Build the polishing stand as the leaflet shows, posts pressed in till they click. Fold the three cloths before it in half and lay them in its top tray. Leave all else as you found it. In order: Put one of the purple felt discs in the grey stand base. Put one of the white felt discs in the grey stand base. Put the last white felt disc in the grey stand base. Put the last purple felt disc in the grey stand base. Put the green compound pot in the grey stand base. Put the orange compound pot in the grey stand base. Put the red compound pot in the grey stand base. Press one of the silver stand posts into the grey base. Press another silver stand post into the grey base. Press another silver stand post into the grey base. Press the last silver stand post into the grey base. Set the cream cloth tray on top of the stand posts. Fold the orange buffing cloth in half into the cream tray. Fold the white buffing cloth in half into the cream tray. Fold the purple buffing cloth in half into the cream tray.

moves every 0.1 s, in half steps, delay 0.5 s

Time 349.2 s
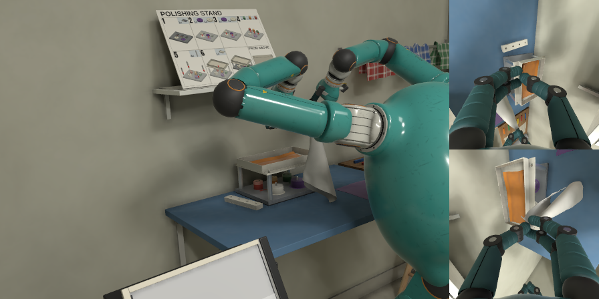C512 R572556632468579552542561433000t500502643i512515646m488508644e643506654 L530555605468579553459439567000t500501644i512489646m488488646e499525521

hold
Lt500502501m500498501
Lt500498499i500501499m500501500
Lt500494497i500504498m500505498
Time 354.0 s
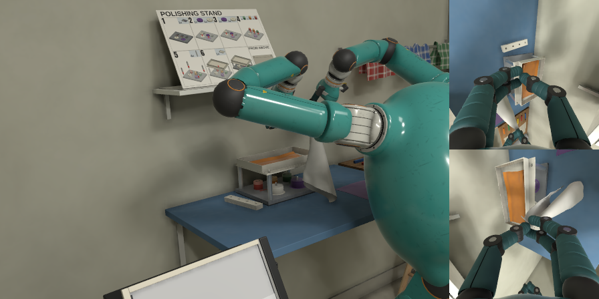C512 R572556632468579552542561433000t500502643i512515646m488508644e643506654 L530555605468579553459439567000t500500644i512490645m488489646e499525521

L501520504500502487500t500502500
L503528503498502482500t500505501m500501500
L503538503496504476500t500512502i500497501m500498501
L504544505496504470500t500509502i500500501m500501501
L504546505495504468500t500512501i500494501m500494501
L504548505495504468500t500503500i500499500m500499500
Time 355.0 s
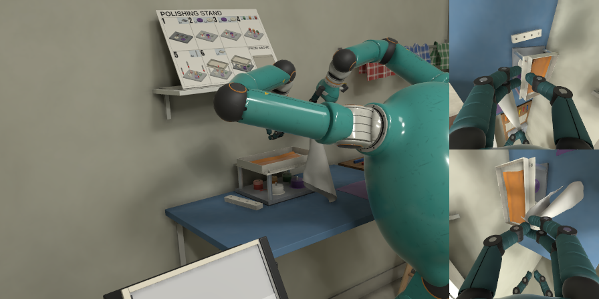C512 R572556632468579552542561433000t500502643i512515646m488508644e643506654 L531565606488585551449451571007t500512646i512488647m488488647e500527515

L508550510498508469500t500507500i500493500m500493500
L510554511500508470500t500501500i500499500m500499500
L513554513503510472500t500506500i500494500m500494500
L515554514505510471500t500501500i500499500m500499500
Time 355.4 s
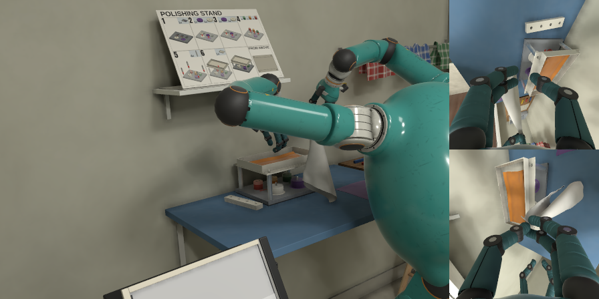C512 R572556632468579552542561433000t500502643i512515646m488508644e643506654 L533575607510587548441466573018t500518646i512483647m488483647e501529510

L515554514504510469500t500506500i500494500m500494500
L515552514504510469500t500501500i500499500m500499500e490534520
L515552514505510471500t500505500i500495500m500495500
L515550514504508473500t500500499i500499500m500499500
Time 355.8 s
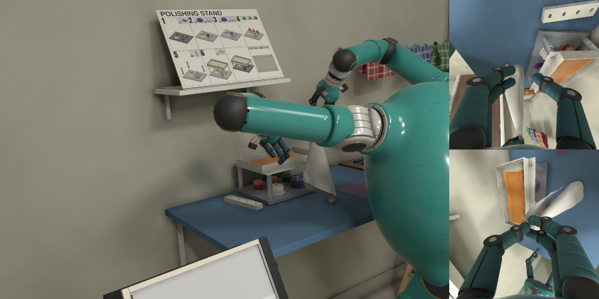C512 R572556632468579552542561433000t500502643i512515646m488508644e643506654 L535586610532583547439480577028t500523646i512478647m488478647e500533510

L515546512502508476500t500504500i500496500m500496500
L512536511502508480500t500501500i500499500m500499500
L509526508502506487500t500503500i500497500m500497500
L506518504501502491500
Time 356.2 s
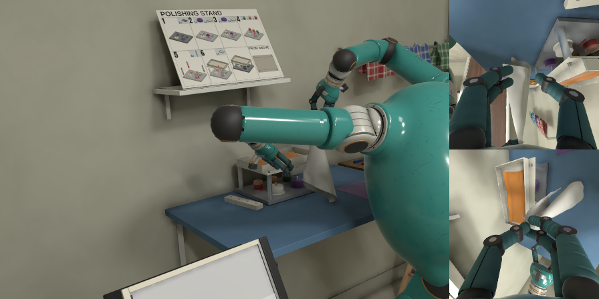C512 R572556632468579552542561433000t500502643i512515646m488508644e643506654 L539598613553571545443491581036t500527646i512474647m488474647e497540514

hold
hold
L500500500
hold
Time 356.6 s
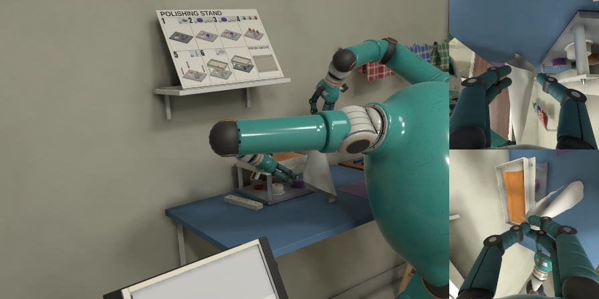C512 R572556632468579552542561433000t500502643i512515646m488508644e643506654 L543606615567560543447499585041t500530646i512471647m488471647e496550519

hold
hold
hold
hold
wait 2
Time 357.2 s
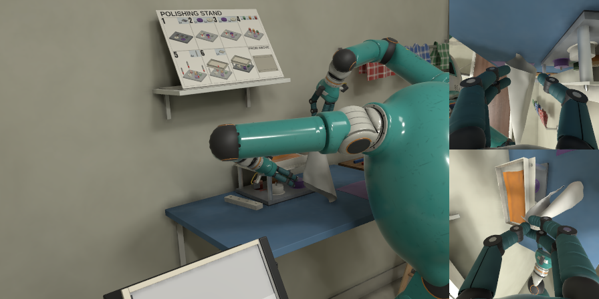C512 R572556632468579552542561433000t500502643i512515646m488508644e643506654 L543608616569558543447500585045t500531646i512470647m488470647e495553520

hold
hold
hold
hold
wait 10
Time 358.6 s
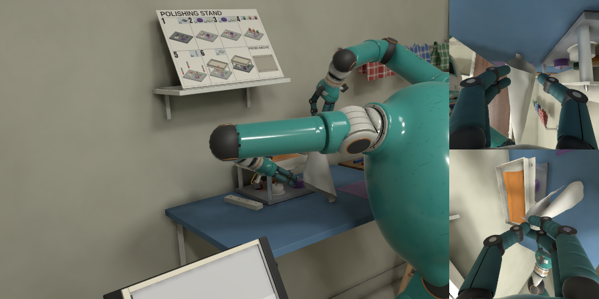C512 R572556632468579552542561433000t500502643i512515646m488508644e643506654 L543608616569559543447500585045t500531646i512470647m488470647e495553520

hold
hold
hold
hold
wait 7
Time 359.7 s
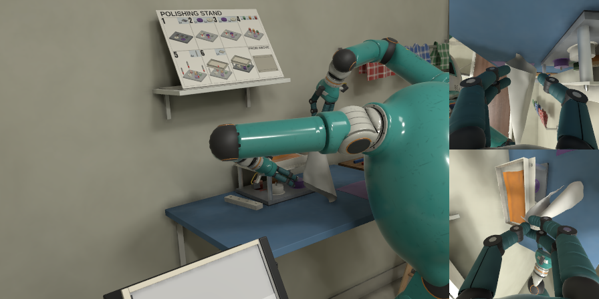C512 R572556632468579552542561433000t500502643i512515646m488508644e643506654 L543608616569558543447500585045t500531646i512470647m488470647e495553520

hold
hold
hold
hold
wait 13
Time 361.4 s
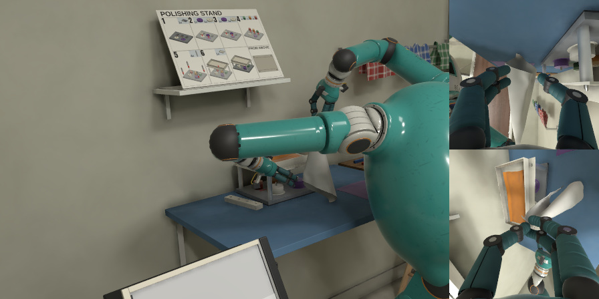C512 R572556632468579552542561433000t500502643i512515646m488508644e643506654 L543608616569559543447500585045t500531646i512470647m488470647e495553520

hold
hold
hold
hold
hold
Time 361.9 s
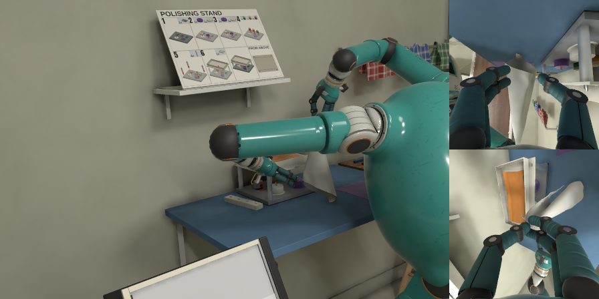C512 R572556632468579552542561433000t500502643i512515646m488508644e643506654 L543608616569558543447500585045t500531646i512470647m488470647e495553520

hold
hold
hold
hold
hold
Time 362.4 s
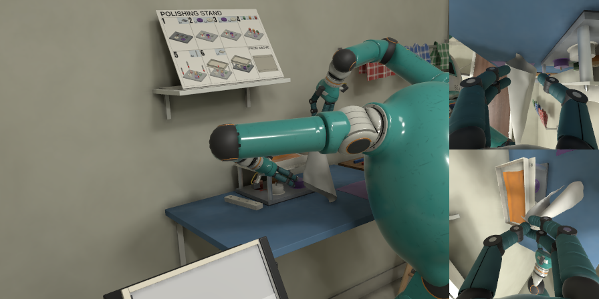C512 R572556632468579552542561433000t500502643i512515646m488508644e643506654 L543608616569558543447500585045t500531646i512470647m488470647e495553520

hold
hold
hold
hold
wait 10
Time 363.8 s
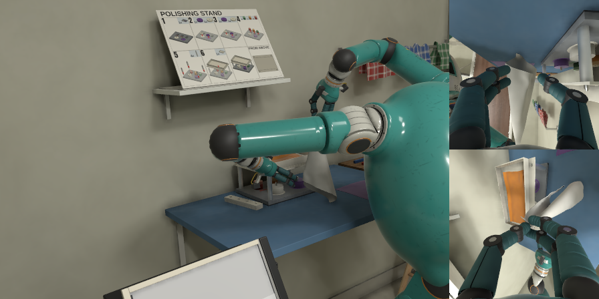C512 R572556632468579552542561433000t500502643i512515646m488508644e643506654 L543608616569558543447500585045t500531646i512470647m488470647e495553520

hold
hold
hold
hold
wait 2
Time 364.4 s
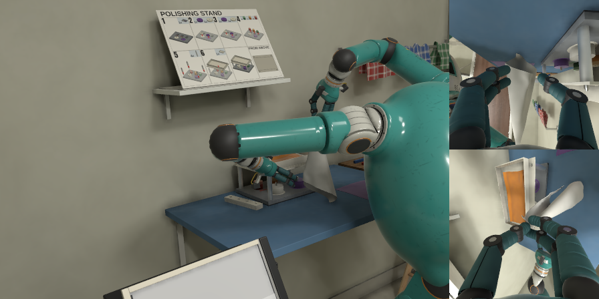C512 R572556632468579552542561433000t500502643i512515646m488508644e643506654 L543608616569558543447500585045t500531646i512470647m488470647e495553520

hold
hold
hold
hold
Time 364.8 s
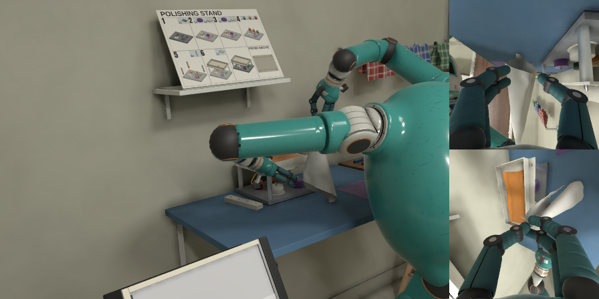C512 R572556632468579552542561433000t500502643i512515646m488508644e643506654 L543608616569558543447500585045t500531646i512470647m488470647e495553520

R500498500500496500500
R502496499500492500500
R502492499500488500500
R501488497500484500500
R503486497500478500500
R506486498500476500500
